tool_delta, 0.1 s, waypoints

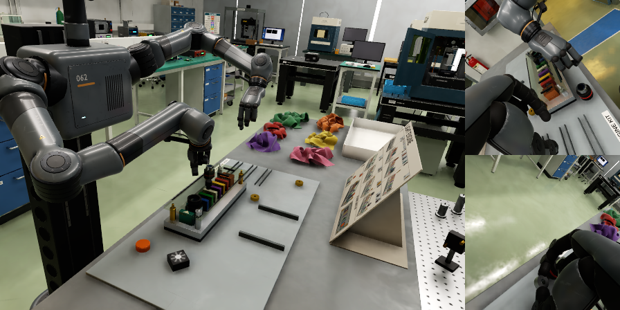R -83 474 924, 1 100 0, 3 0 100, 4, tips 17 31 107, 25 60 108, 6 44 66, -13 42 59. L 72 357 1092, 0 100 0, 28 0 96, 14, tips 17 -25 124, 25 -67 124, 6 -44 75, -13 -40 66. Base. Camera 545, 3 40 92, 100 -7 0

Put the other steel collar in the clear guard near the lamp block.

R480510480500501512496t501503499i500497499m500500502r500499500 L500500500500501500500t500500500i500501500m500500500r500500500 B500500500
